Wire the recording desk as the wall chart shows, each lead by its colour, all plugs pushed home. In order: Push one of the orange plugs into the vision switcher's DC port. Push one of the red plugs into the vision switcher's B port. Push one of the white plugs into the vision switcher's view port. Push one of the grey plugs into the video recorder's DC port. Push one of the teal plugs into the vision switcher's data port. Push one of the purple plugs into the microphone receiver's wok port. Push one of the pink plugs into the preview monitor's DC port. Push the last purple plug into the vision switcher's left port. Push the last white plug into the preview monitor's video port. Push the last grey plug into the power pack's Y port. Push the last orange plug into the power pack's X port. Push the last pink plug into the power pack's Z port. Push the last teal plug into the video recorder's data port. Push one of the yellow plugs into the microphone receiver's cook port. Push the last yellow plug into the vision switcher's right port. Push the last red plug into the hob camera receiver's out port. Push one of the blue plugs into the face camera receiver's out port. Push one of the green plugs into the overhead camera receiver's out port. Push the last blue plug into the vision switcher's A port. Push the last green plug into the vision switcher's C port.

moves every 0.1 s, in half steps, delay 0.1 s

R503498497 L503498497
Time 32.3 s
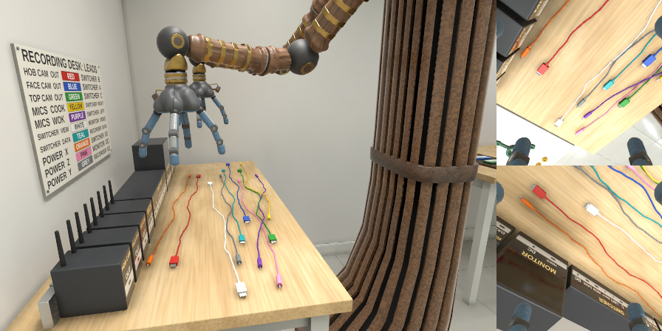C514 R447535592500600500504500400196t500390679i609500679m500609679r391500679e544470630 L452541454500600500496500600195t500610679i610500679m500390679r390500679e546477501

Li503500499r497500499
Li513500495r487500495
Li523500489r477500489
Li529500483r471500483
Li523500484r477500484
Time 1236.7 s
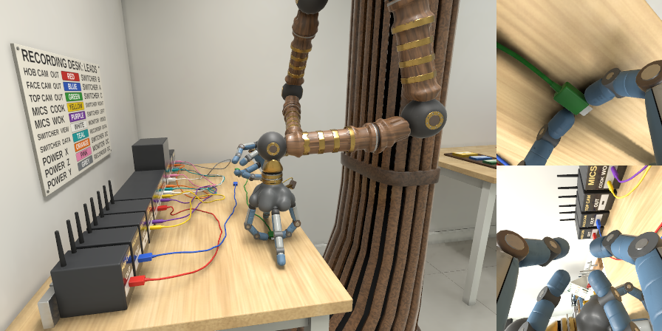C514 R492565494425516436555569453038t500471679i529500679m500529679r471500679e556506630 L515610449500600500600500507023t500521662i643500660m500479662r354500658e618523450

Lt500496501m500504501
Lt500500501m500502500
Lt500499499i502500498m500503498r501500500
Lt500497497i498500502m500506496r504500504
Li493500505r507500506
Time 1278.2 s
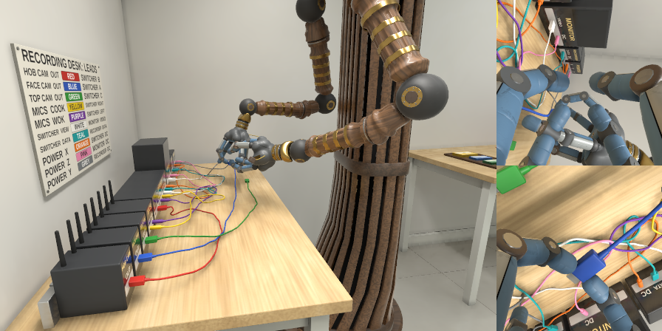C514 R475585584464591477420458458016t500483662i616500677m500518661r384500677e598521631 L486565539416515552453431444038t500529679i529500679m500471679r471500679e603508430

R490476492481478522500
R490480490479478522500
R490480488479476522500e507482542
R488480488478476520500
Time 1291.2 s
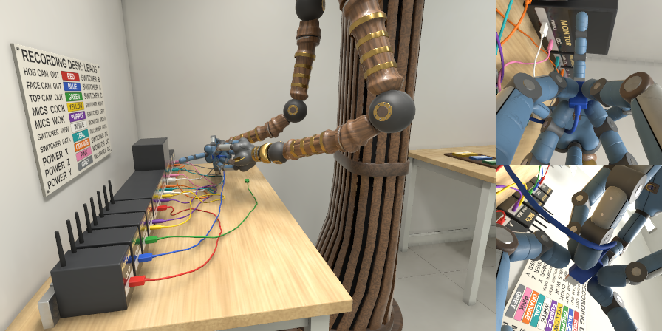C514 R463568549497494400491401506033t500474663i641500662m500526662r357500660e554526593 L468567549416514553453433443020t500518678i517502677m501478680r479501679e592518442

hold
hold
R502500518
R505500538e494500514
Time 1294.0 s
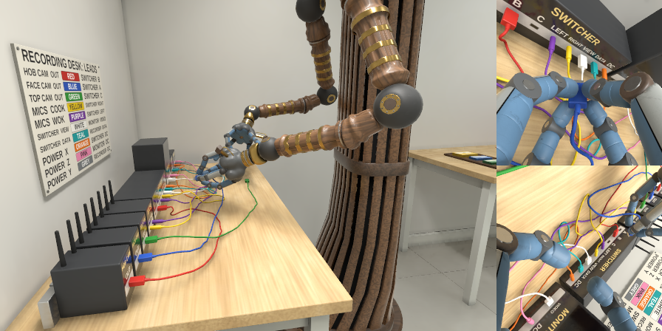C514 R483574584468563429436431467033t500474663i646500658m500526662r354500658e606510651 L455579513412540524461408507019t500518678i517502678m500479679r480501678e591514433

R522516521526518479500 L481516454464496503500
R520518520526518479500 L481516454464494503500
R520518518526518479500 L481516456464494505500
R518520518525518477500 L481516456464496505500
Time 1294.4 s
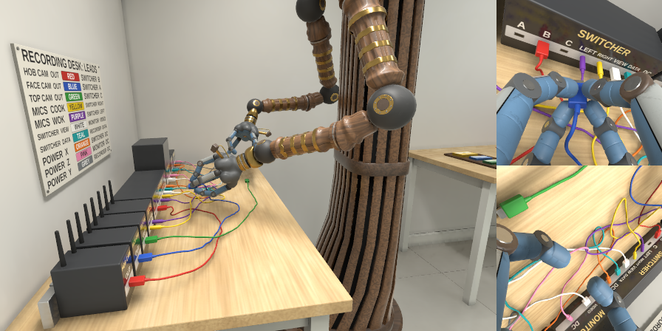C514 R488578589470580447422448466033t500474663i646500658m500526662r354500658e609510650 L450583503410543510462413531019t500518678i517502678m500479679r480501678e587515433

R516524516525518477500 L481518458464496503500
R516526514525518477500 L481518458464496503500
R516528512528518479500 L479516460466496503500
R514532512528518479500 L475520457468496503500
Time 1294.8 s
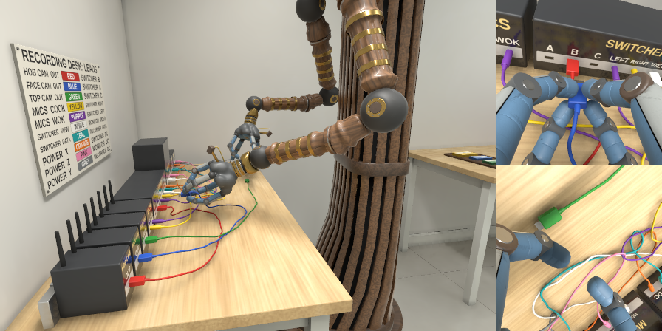C514 R492583594478592467410468470033t500474663i646500658m500526662r354500658e607512646 L445587493409541496464423553019t500518678i517502678m500479679r480501678e584517436

R512534510525518477500 L471524457472496503500
R510536508525518477500 L467524469482498500500
R508536504525518477500 L466522481
R508532502522514482500 L472518491
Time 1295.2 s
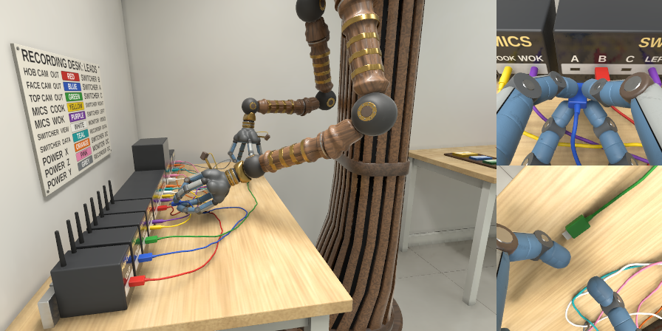C514 R494591597490599487403487480033t500474663i646500658m500526662r354500658e600517640 L439592484408538486463435566019t500518678i517502678m500479679r480501678e580519440

R506524500516510486500 L482512494
R504512498510506492500 L492504498
hold
R502500500
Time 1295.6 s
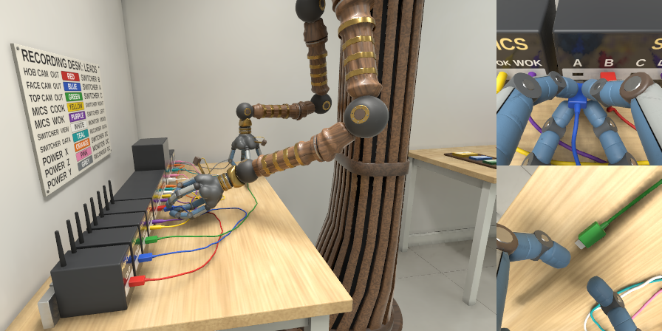C514 R495596598499600500401499488033t500474663i646500658m500526662r354500658e594521634 L434595483409538486463435566019t500518678i517502678m500479679r480501678e577521444

hold
hold
hold
L500498500
L498498500
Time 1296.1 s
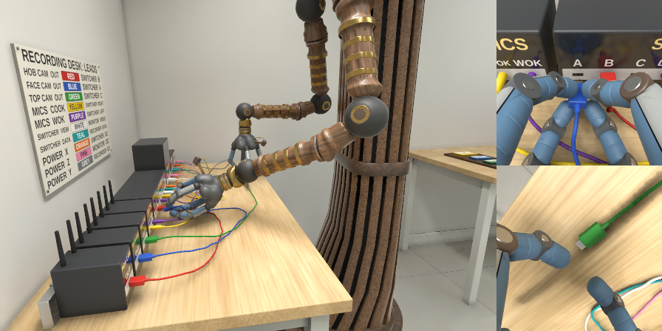C514 R495596598500600500401500487033t500474663i646500658m500526662r354500658e593521634 L434595483409538486463435566019t500518678i517502678m500479679r480501678e577521444

hold
hold
hold
L494502498500500504500
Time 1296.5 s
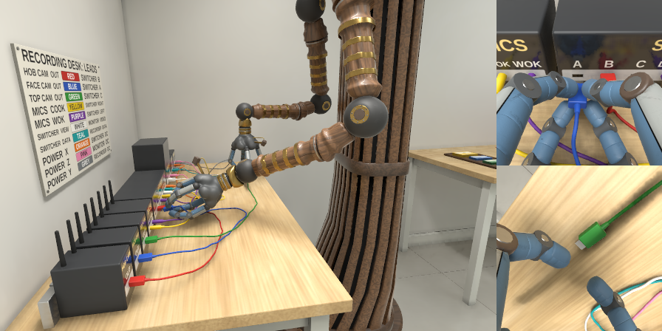C514 R495596598500600500401500487033t500474663i646500658m500526662r354500658e593521634 L433595483409538486463435566019t500518678i517502678m500479679r480501678e577521444

L488506498500498508500
L484508498500498508500
L486508498502500506500
hold
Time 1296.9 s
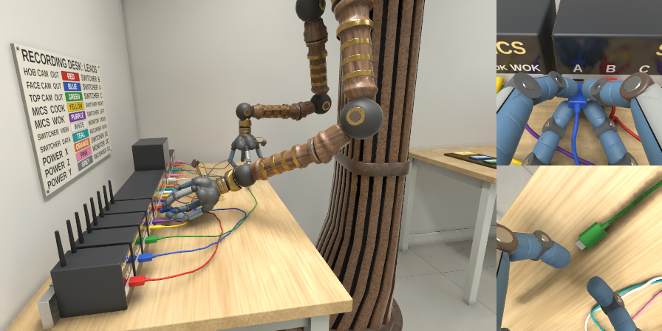C514 R495596598500600500401500487033t500474663i646500658m500526662r354500658e593521634 L430597482407534486465433566019t500518678i517502678m499480679r480501678e575522447

L500500498500500502500r504499499
hold
L500500500
hold
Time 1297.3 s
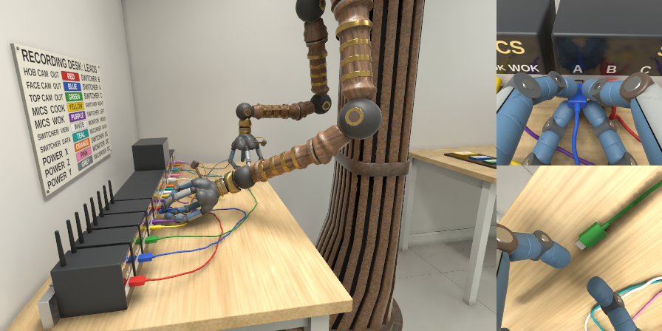C514 R495596598500600500401500487033t500474663i646500658m500526662r354500658e593521634 L430597482407533486466432565018t500518678i518502678m499480679r481501678e575522448

L496500500504500500500
L492500498508500500500
L492504498508500500500
L494506498i496498499r504500498
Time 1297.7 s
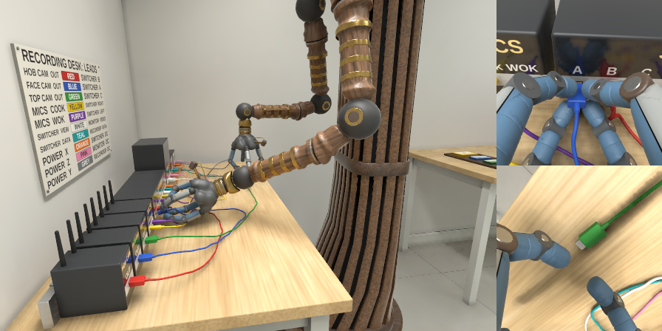C514 R495596598500600500401500487033t500474663i646500658m500526662r354500658e593521634 L428598482407534487466430563018t500517678i518502678m499480679r481500678e574522449

L494504498i496498498m501505497
L494502498t500498499i495498498m501506497r505500497
L494502498500498494500r505500498
L494502498502498488500
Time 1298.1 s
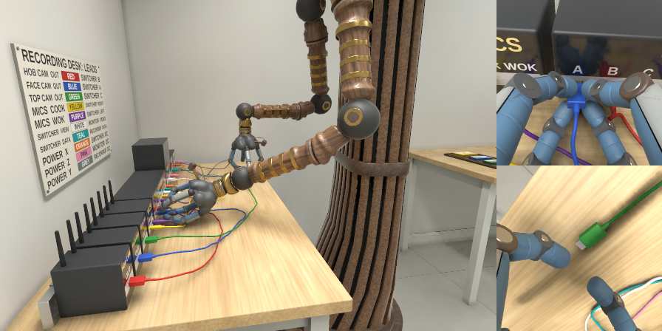C514 R495596598500600500401500487033t500474663i646500658m500526662r354500658e593521634 L428598482407535488466430562017t500517677i518502678m500480679r482500678e574523449

L494502498502500486500
L494504498502500486500
L494504500502500490500
hold
